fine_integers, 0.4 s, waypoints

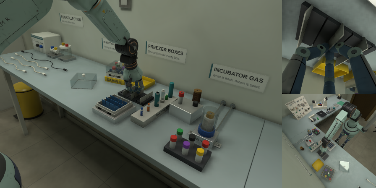R 627 13 42, 31 1 -95, -4 100 0, 0, tips 0 -7 146, 5 4 145, -4 4 145. Base. Camera -2 -529 469, 68 56 -47, 65 -76 4
62666,1260,4198,-550,28301,76,0,0,-687,14586,548,410,14482,-425,414,14542,0,0,0

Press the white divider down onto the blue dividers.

62090,1313,8757,-556,28295,88,4504,0,2490,12109,-2861,-1638,10918,2963,-1703,10751,-6,-1,1
